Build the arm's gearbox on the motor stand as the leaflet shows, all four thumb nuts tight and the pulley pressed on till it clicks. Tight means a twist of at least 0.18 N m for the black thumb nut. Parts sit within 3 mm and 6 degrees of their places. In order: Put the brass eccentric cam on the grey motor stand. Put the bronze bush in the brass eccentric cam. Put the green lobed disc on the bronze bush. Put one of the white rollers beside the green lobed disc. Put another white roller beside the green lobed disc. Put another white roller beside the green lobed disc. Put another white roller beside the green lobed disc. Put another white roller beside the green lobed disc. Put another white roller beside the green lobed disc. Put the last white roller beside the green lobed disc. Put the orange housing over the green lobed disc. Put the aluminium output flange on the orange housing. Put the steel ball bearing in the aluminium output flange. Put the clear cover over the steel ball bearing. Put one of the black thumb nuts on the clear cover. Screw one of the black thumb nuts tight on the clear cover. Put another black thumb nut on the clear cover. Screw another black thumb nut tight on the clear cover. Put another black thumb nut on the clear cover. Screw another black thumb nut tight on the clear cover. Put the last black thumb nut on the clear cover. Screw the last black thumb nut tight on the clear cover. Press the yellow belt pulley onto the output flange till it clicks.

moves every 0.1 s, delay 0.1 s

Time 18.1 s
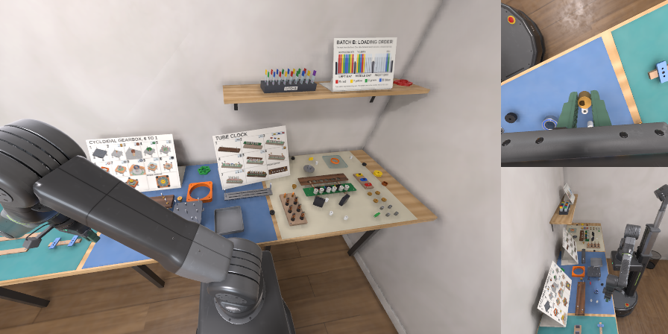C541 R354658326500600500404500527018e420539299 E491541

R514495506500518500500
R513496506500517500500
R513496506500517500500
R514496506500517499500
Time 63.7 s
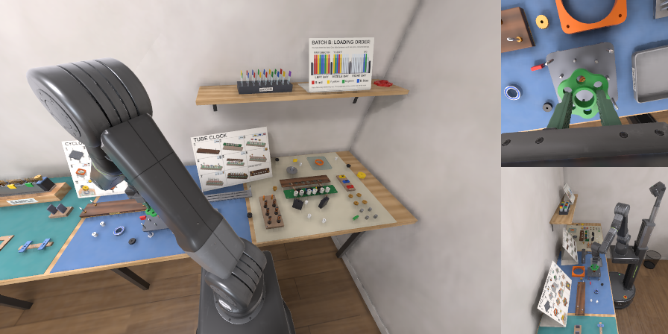C542 R404650354500600500600500505034e450523310 E491541

R503513501
R502514501
R502514500
R502511500
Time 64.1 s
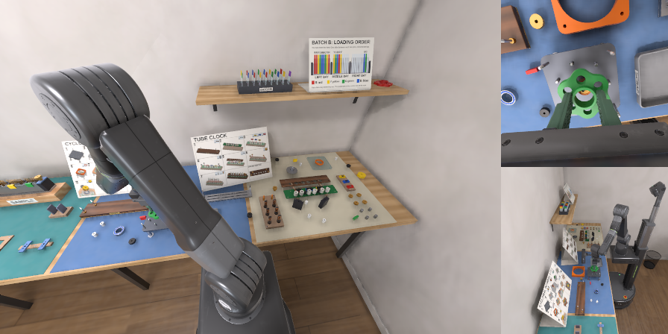C542 R405655354499600500600501504034e446525313 E491541

R502507500
R501503499
hold
hold
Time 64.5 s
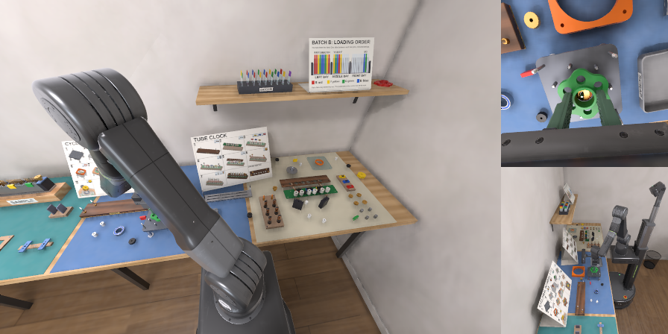C542 R405658354499600500600501504034e445526313 E491541

R501499500
hold
hold
R501499499
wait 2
R501500499
R501501499
R501502500
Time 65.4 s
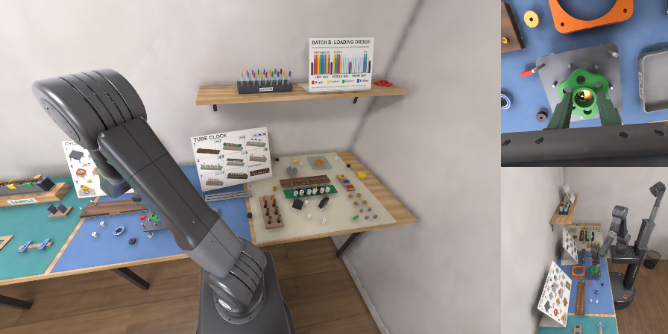C542 R405659354499600500600501504034e445526313 E491541

R501502500
R501503500
R501504500
R501499500
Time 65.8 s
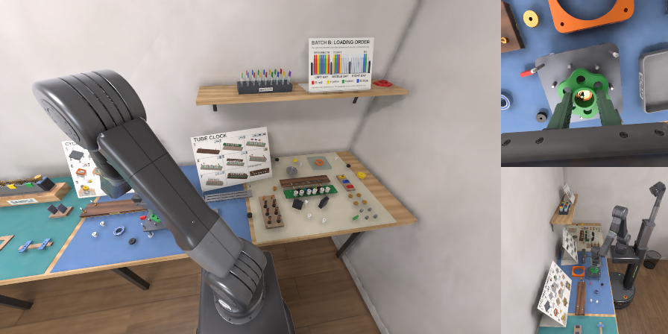C542 R405659354499600500600501504034e444527314 E491541

hold
hold
hold
hold
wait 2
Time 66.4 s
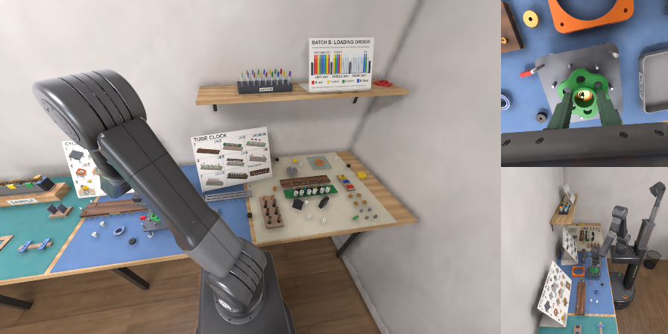C542 R405659354499600500600501504034e445526314 E491541

R501501499
R501502499
R501503499
hold
hold
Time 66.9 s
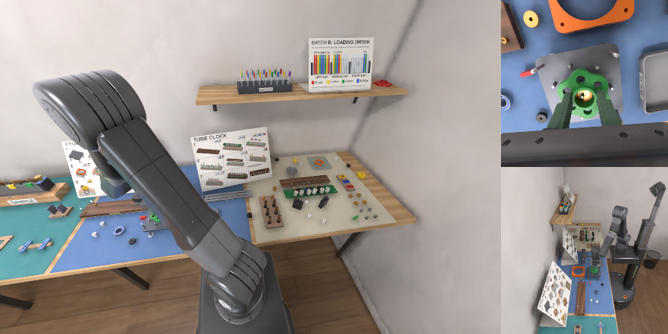C542 R405659354499600500600501504034e444527314 E491541

R501502500
hold
R502502499
hold
R501502498
R501503498500500499500
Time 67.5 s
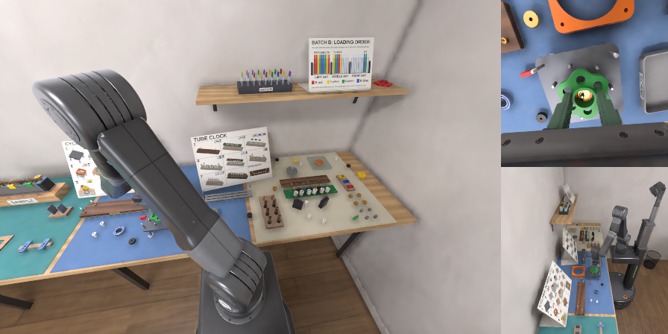C542 R405659354499600500600501504034e444526314 E491541

hold
hold
R501499500
R501500500
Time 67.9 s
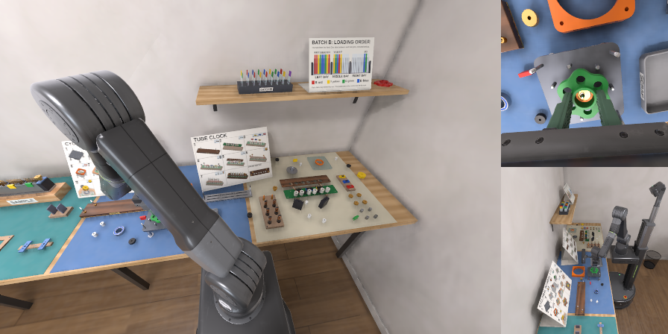C542 R398660357500600500600500505034e437527317 E491541

R501502500
R501502500
R501502499
R501502499
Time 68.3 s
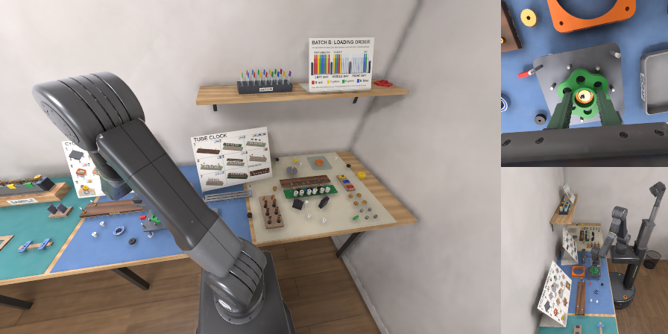C542 R405661354499600500600501504034e443527314 E491541

R501503500
R501502500
R501502500
R501502499
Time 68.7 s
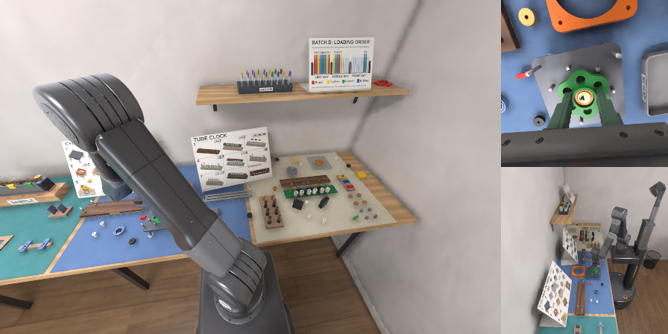C542 R405662354500600500600500504034e442528315 E491541

R501502499
R500502500
hold
R501503500
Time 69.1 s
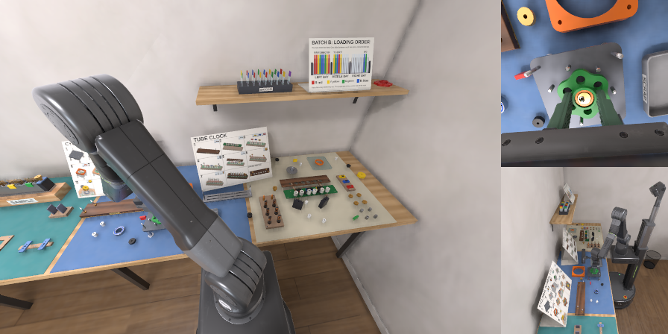C542 R405663354500600500600500504034e441529315 E491541

hold
R501503500500500500500
hold
R501503500500500499500
hold
R501499500500500500500
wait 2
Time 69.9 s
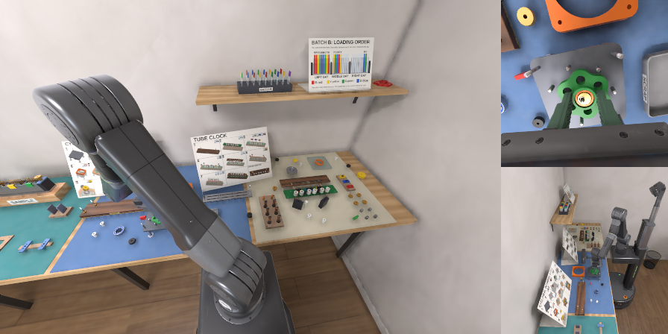C542 R405663354500600500600500504034e441529315 E491541

hold
hold
R501500500
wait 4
R501500500500500500514
R501500500500500500513
hold
hold
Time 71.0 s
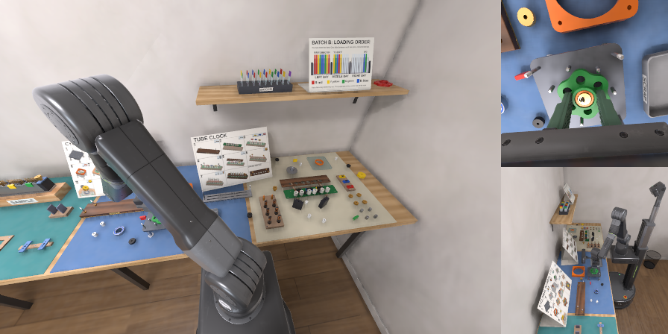C542 R405663354500600500600500504035e442529315 E491541

hold
hold
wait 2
R501493500500499500489
R501485500500498500500
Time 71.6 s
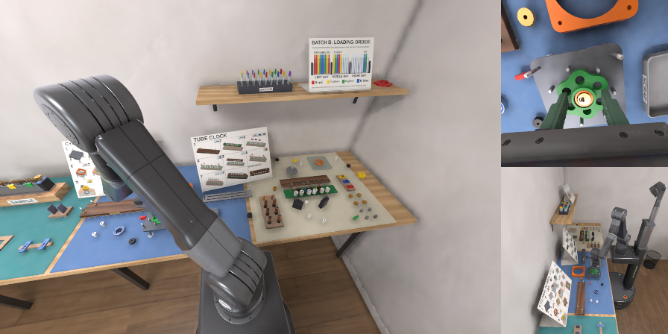C542 R405663354500600500600500505047e442529315 E491541

R501477499500497500500
R499473499500495500500
R489471499500494500500
R477474498500493500500
